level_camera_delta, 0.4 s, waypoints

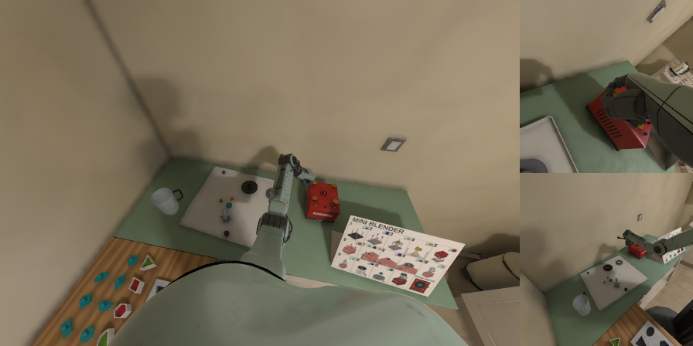R 246 809 608, 0 100 0, 98 0 21, 0, tips 42 93 114, 36 130 146, 7 48 77, -13 45 71. Base. Head -29 49. Camera 952, 0 76 65, 100 0 0

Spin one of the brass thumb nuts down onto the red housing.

R507500460500500500500t500500500i501501499m500500500r500500500 B500500500
